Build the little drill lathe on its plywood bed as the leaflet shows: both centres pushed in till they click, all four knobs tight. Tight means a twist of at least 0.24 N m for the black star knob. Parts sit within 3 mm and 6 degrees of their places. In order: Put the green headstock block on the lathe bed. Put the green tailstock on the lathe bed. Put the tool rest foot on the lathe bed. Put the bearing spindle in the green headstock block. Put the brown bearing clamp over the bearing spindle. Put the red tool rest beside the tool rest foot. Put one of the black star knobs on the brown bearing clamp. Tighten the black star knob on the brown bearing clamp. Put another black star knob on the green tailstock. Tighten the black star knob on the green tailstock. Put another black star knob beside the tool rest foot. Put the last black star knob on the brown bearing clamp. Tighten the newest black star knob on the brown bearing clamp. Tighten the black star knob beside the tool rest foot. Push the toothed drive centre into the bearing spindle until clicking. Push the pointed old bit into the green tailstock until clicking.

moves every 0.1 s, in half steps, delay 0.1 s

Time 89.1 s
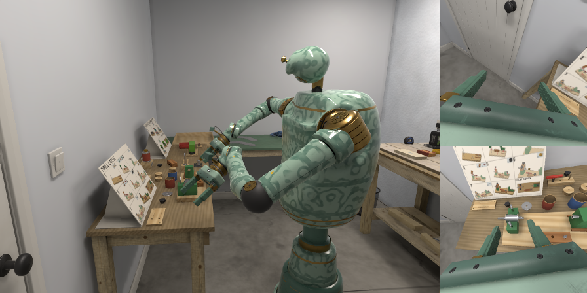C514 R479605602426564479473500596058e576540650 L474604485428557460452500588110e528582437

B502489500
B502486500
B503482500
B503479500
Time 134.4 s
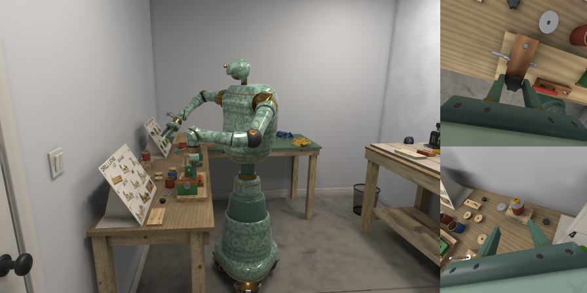C514 R402605743441564450436500577058e472541826 L469624593499600500467500595038e542573586

L502500501501392498500
L502500501501392498500
L501498498500392500500
L501498498500392500500e501496498
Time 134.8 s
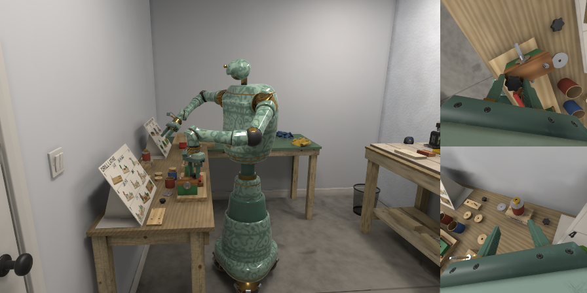C514 R402605743441564450436500577058e472541826 L469624593499600500409499542038e542571585

L500498500502392501500
L501500503503392499500
L500500500501392498500
L500500500501392498500
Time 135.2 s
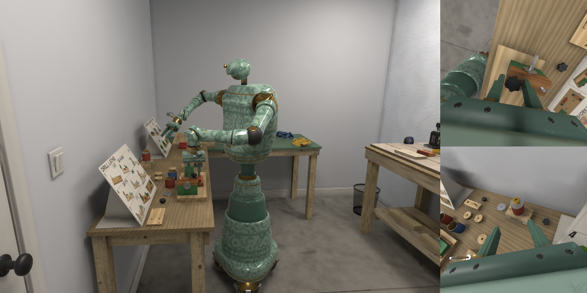C514 R402605743441564450436500577058e472540826 L469624593499600501407499464038e542569584

L502500501500392500500
L501498498500392500500
L501498498500392500500
L500498500501392498500
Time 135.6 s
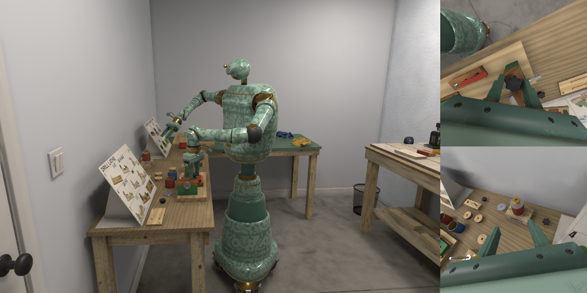C514 R402605743441564450436500577058e472540826 L469624593498600500461499408038e541567583

L502500501503392499500
L502500501502392501500
L500498500500392500500
L500498500501392498500
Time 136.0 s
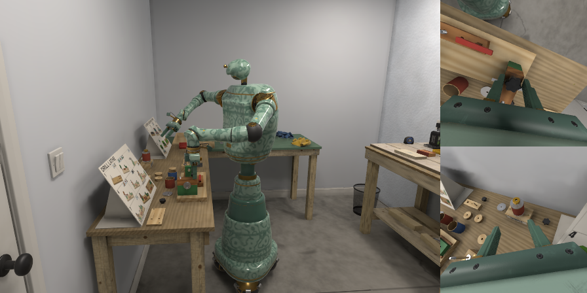C514 R402605743441564450436500577058e472540826 L469624593498600500540501408038e541565583

L502500501503392499500
L500500500500392500500
L500498500500392500500
L502498501500398500500
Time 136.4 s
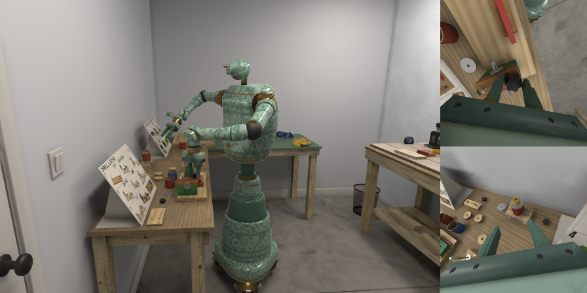C514 R402605743441564450436500577058e472540826 L469625593499600500594501465038e541562582

L502498501502436501500
hold
L500500500500496500500
L500500500500500500462
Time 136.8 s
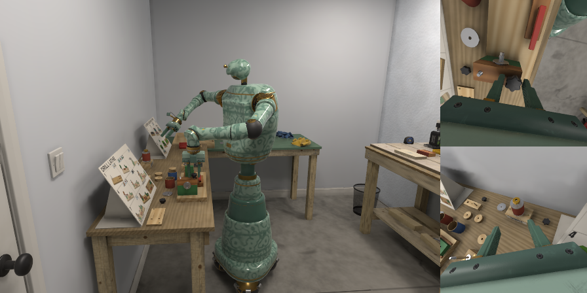C514 R402605743441564450436500577058e472540826 L469624593498600501600502503038e541562582

hold
hold
hold
L500500500500508500500
